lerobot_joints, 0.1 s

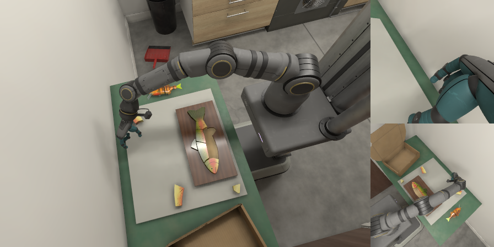R joints 20 68 18 48 27 48 -56, 663 -11 89, -10 24 -97, 87 49 3, 39, tips 13 4 104, 13 74 106, 5 37 62. Torso joints 574. Base. Camera 467 295 838, -3 -39 -92, -97 24 -7
{"j1.pos": 20.1, "j2.pos": 68.4, "j3.pos": 17.6, "j4.pos": 47.9, "j5.pos": 27.1, "j6.pos": 48.2, "j7.pos": -55.9, "grip.pos": 48, "thumb_x.pos": 13.1, "thumb_y.pos": 4.2, "thumb_z.pos": 104.4, "index_x.pos": 13.1, "index_y.pos": 73.9, "index_z.pos": 105.6, "middle_x.pos": 5.3, "middle_y.pos": 36.8, "middle_z.pos": 62.3, "t1.pos": 574.2, "forward.pos": 0.0, "left.pos": 0.0, "turn_left.pos": 0.0}

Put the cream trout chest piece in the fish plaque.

{"j1.pos": 20.0, "j2.pos": 68.4, "j3.pos": 17.6, "j4.pos": 47.9, "j5.pos": 27.0, "j6.pos": 48.2, "j7.pos": -55.9, "grip.pos": 48, "thumb_x.pos": 13.1, "thumb_y.pos": 4.3, "thumb_z.pos": 104.4, "index_x.pos": 13.1, "index_y.pos": 74.0, "index_z.pos": 105.6, "middle_x.pos": 5.3, "middle_y.pos": 36.8, "middle_z.pos": 62.6, "t1.pos": 574.2, "forward.pos": -3.3, "left.pos": -54.5, "turn_left.pos": 0.0}
